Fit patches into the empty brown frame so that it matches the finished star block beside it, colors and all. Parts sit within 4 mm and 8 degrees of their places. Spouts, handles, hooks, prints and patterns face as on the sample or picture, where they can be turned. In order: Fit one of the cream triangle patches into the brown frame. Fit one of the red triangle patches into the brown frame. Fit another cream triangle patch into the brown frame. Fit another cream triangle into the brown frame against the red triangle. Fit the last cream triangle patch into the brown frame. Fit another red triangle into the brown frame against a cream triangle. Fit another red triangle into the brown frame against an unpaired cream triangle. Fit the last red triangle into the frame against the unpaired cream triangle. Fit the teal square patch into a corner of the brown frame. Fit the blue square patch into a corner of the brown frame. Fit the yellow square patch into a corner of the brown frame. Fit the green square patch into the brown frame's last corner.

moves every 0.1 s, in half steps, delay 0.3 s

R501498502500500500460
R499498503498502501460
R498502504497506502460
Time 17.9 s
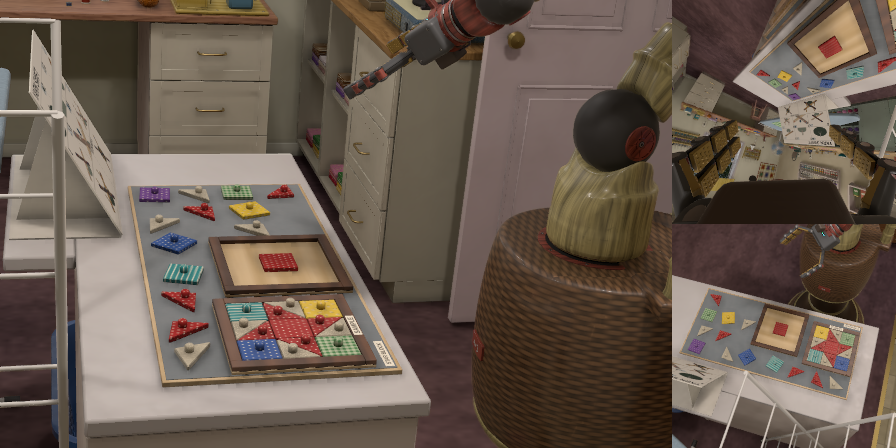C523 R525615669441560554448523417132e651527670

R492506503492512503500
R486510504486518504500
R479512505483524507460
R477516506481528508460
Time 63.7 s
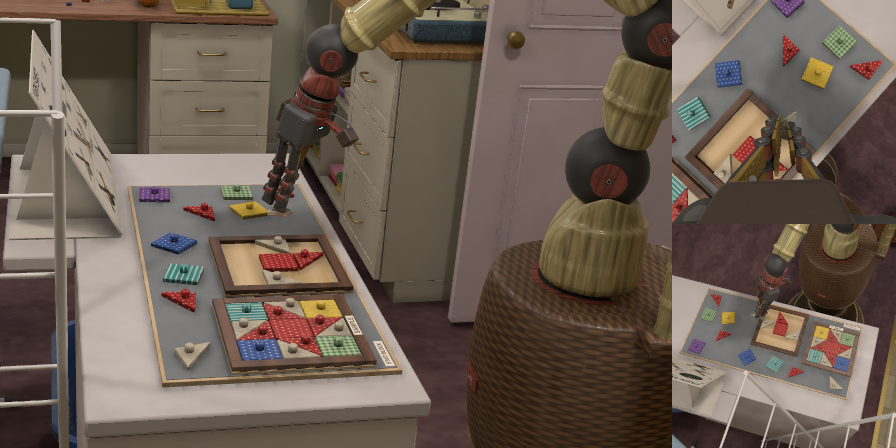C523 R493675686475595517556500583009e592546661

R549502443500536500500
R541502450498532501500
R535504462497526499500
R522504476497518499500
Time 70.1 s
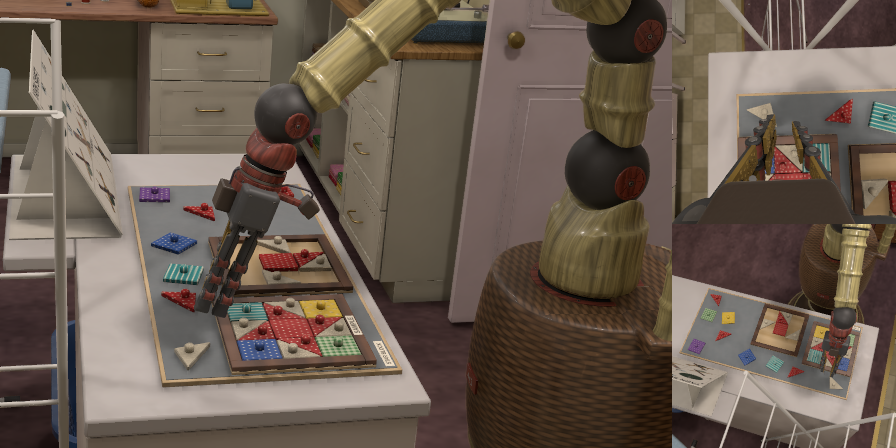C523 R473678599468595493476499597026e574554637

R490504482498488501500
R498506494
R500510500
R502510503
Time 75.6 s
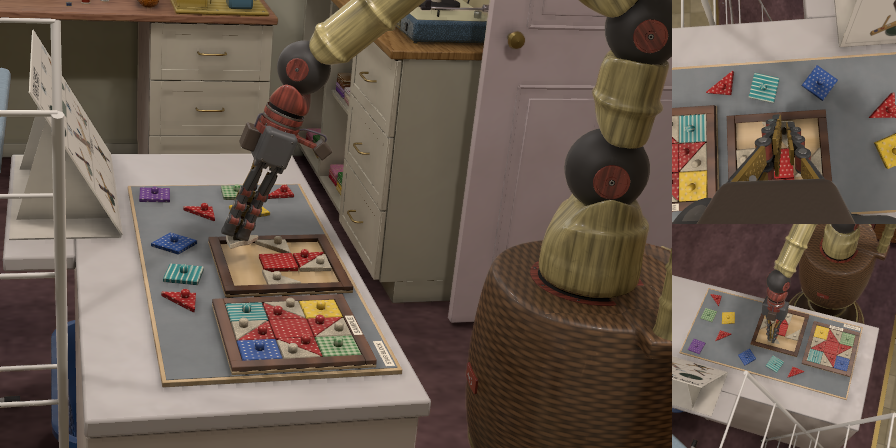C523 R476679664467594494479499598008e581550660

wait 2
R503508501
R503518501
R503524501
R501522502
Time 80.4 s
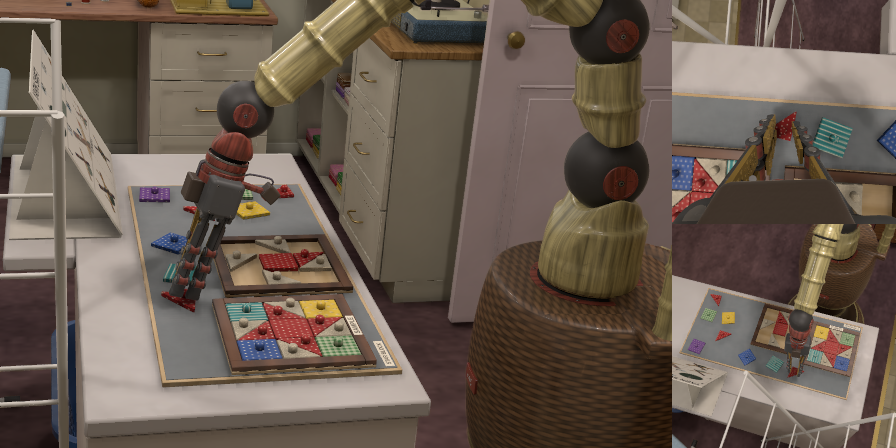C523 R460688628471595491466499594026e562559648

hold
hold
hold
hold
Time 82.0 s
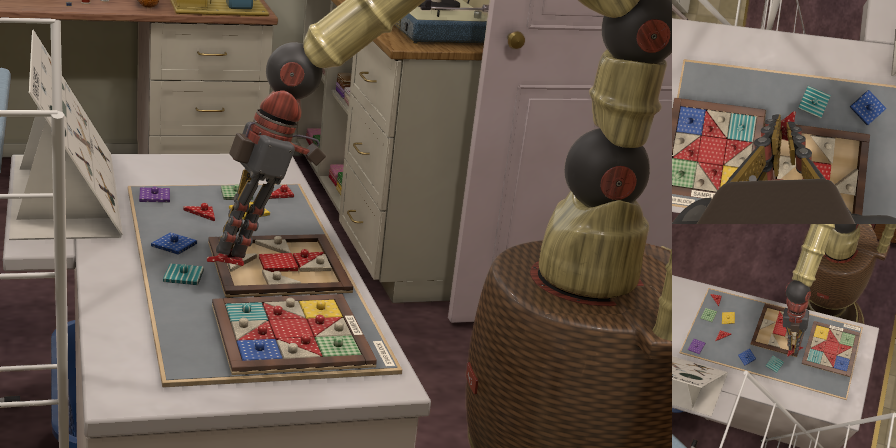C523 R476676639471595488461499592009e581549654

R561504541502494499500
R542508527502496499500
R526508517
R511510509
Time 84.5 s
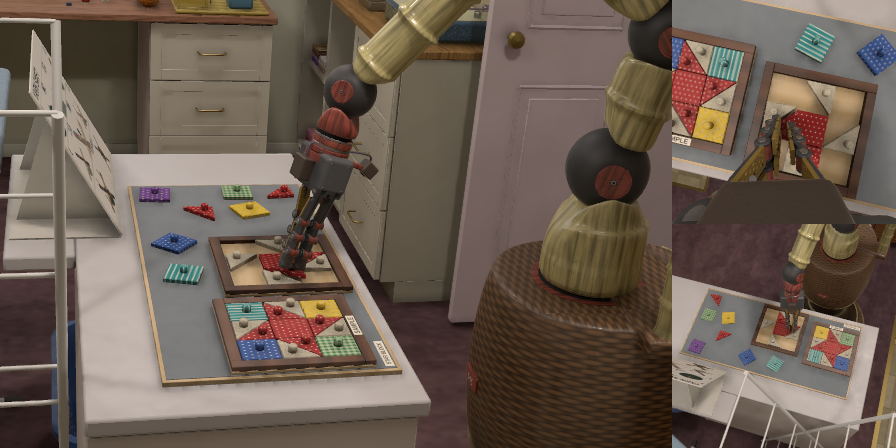C523 R499687654473595486453499588009e592548658

hold
hold
R499482503
R496468508498502501504
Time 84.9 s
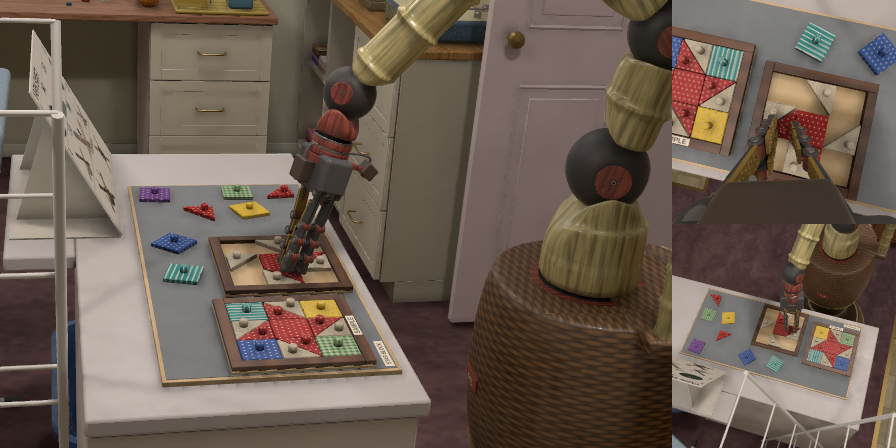C523 R499687654473595486452499588022e592548658

R481460529
R466468554
R450476577
R442482590500502500500
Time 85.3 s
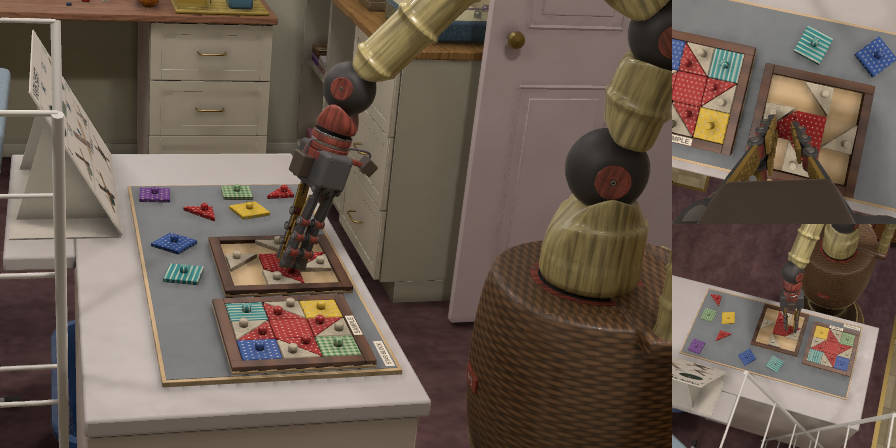C523 R498685654473595486453499588022e593547659

R438484595
R440488593501502502500
R440492593501502502500
R440494593
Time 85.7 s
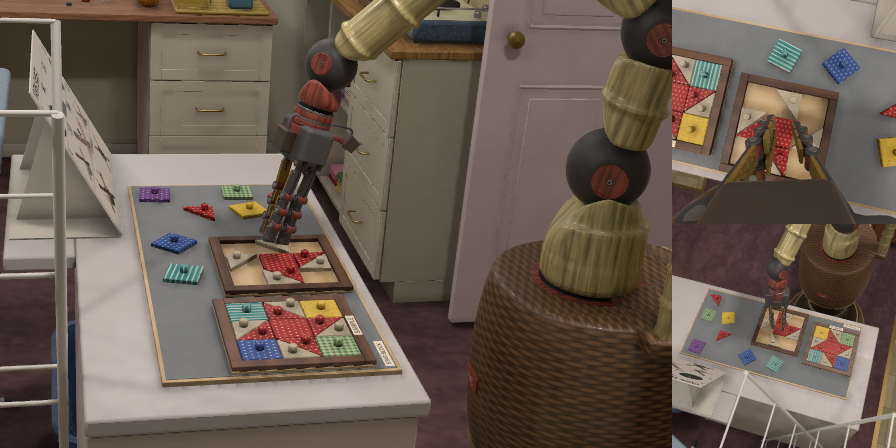C523 R489680668473595486453500588026e588548663

R440494593499504503500
R442496592
R442498590
R444500586502502503500
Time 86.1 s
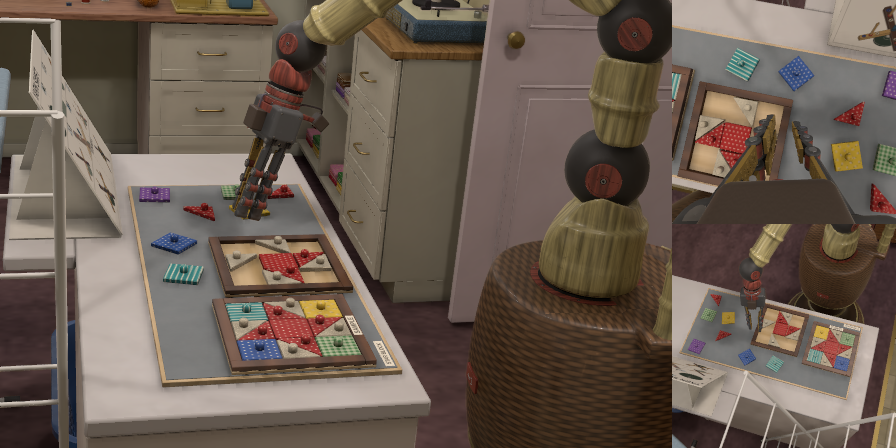C523 R477678687473595486454500589026e577552671

R451502574
R461502557
R477504537
R487504521501502502500
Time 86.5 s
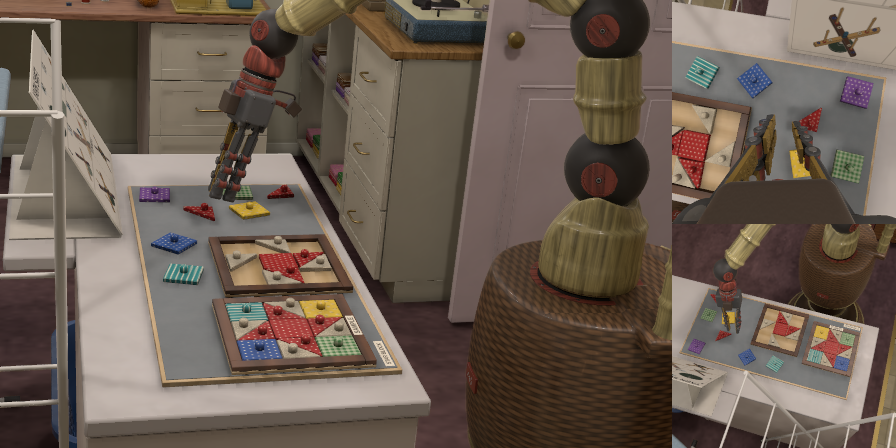C523 R464678706472595485456501590026e566559680

R496508508
R500510500
R503510498
R502506499
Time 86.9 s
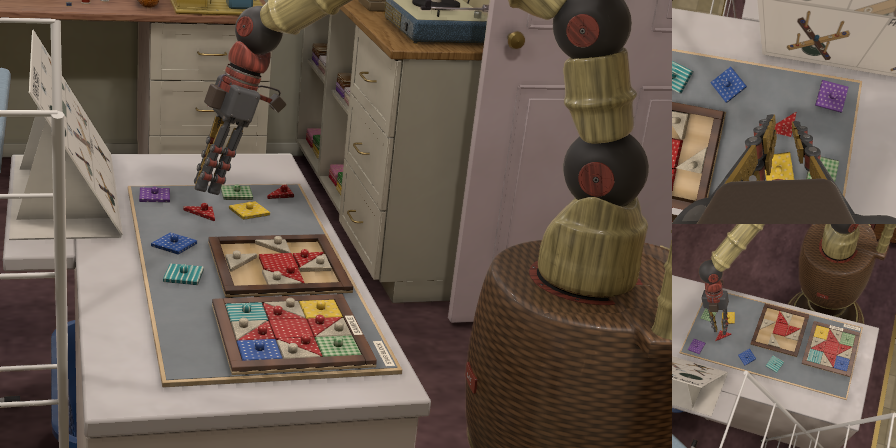C523 R458680715471595486456500590026e561563685

R502504499
hold
hold
hold
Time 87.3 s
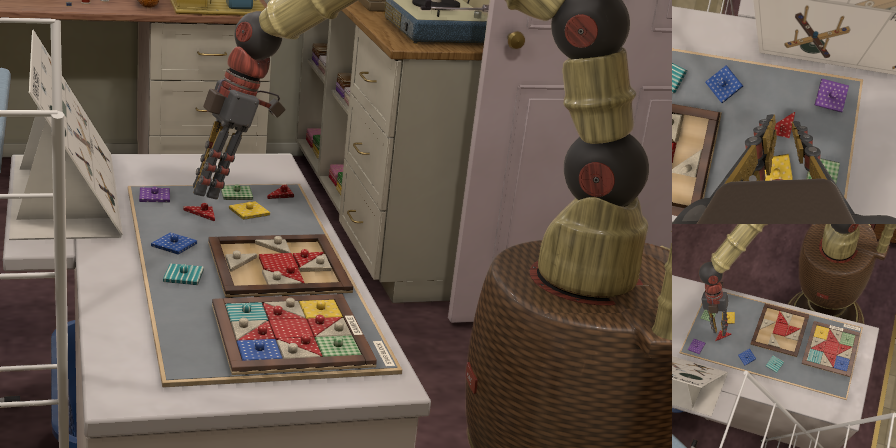C523 R458682716471595486457500590026e560564686

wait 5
R502496496
hold
R502496496
hold
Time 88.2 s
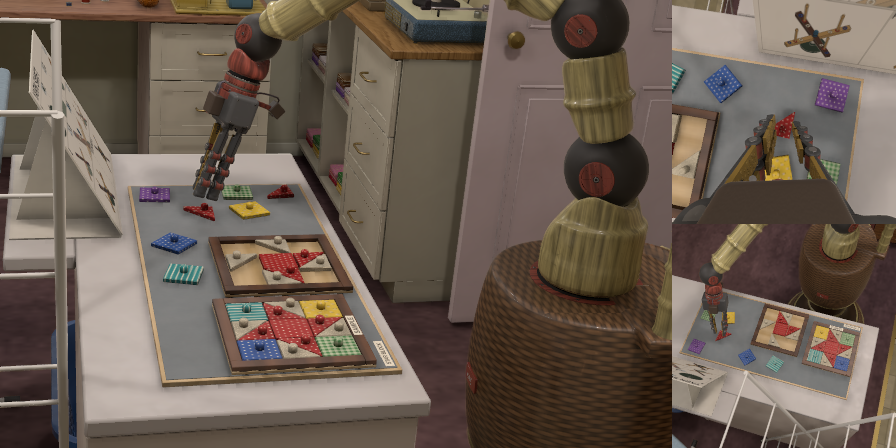C523 R458683716471595486457500590026e560565686

R503496498
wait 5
R503504498
R503514498
R503520498
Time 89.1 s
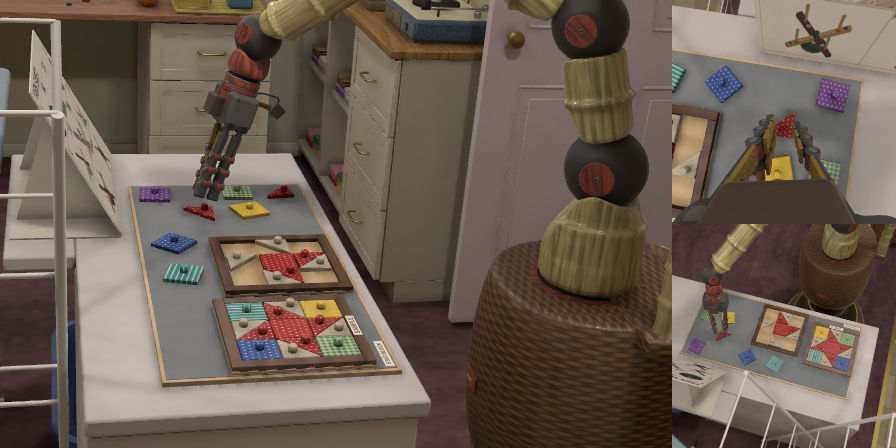C523 R458683715471595486457500590026e560564686

R502518499500500500482
R502512499
R502508499
hold
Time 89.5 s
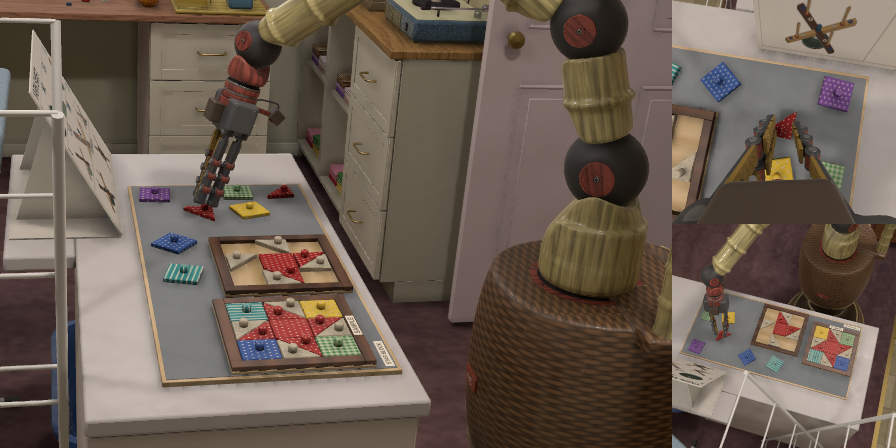C523 R458686715471595486457500590026e559566686

hold
R503496498
hold
hold
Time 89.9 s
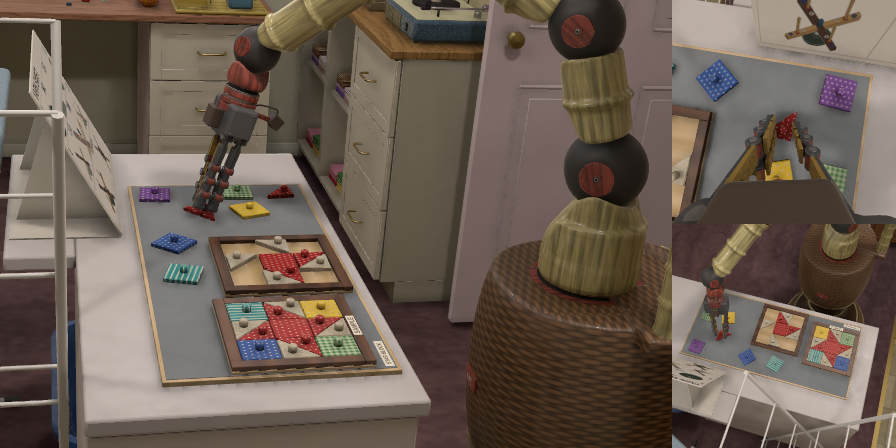C523 R458688715471595486457500590026e558567687

hold
hold
hold
hold
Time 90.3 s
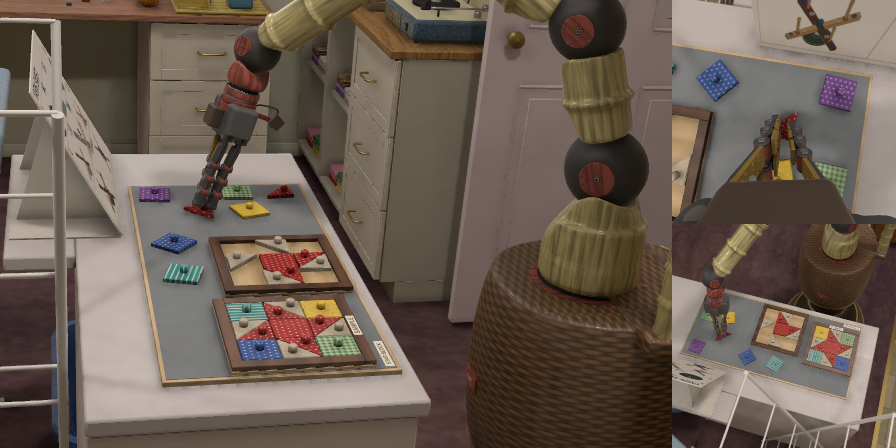C523 R458688715471595486457500590010e558567686

R502480499
R504462495500502500500
R509450482501514502500
R518454466500524500500
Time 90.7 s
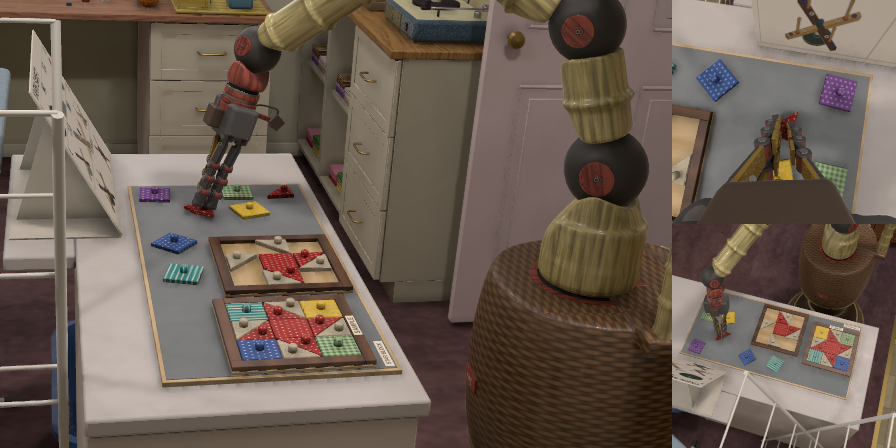C523 R458688715471595486457500590009e558567686

R524462453502534499500
R525472447502538499500
R525480444500540500500
R525484447499540498500
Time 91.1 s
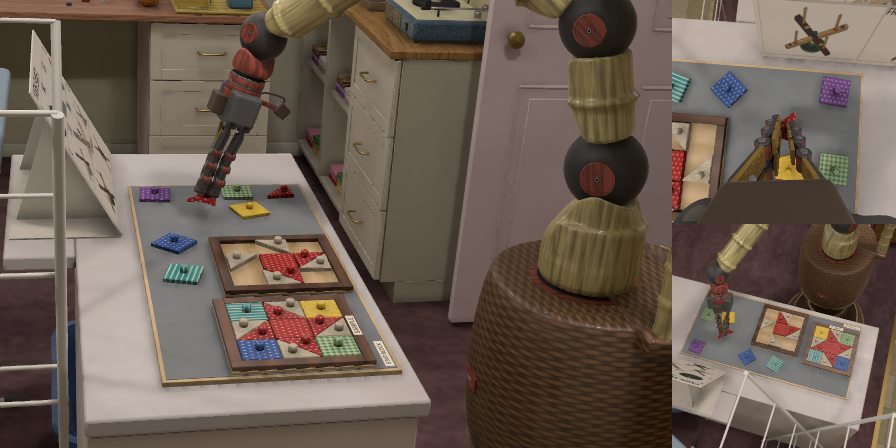C523 R460680711469595490467500594009e563561683

R526486449499542498500
R525490447500542500500
R526490446500540500500
R526490446500540500500
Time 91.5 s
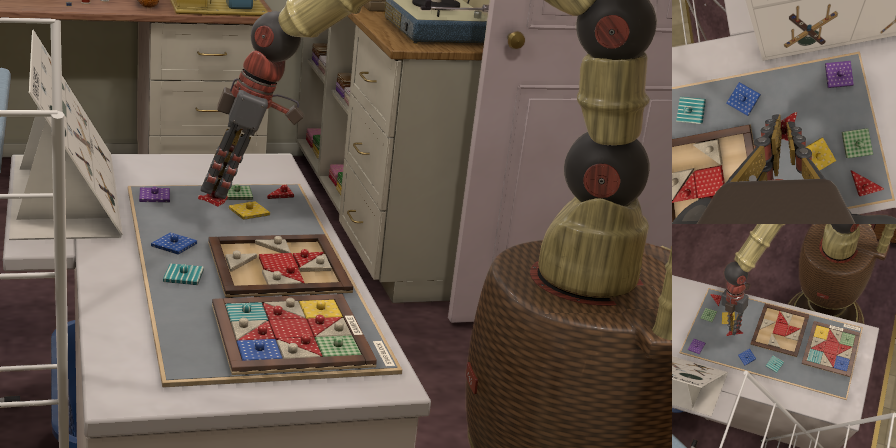C523 R465676700468595499495500600009e570555674

R526492446500542500500
R526494446497542499500
R526496446497540499500
R526496449499540498500
